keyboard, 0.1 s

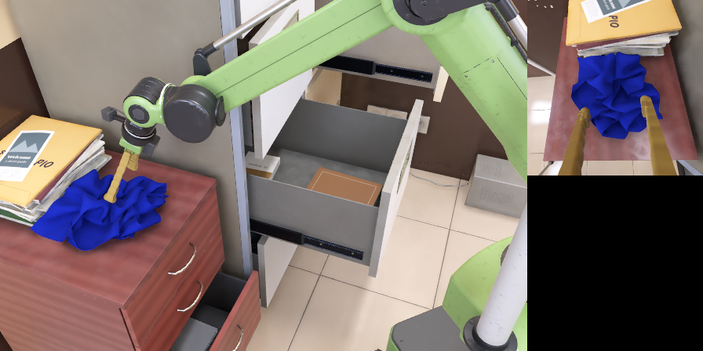R -349 771 878, -42 90 12, 26 -1 97, 96. Camera 1112, -2 66 75, 100 3 0

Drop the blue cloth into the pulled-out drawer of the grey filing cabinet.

> a1
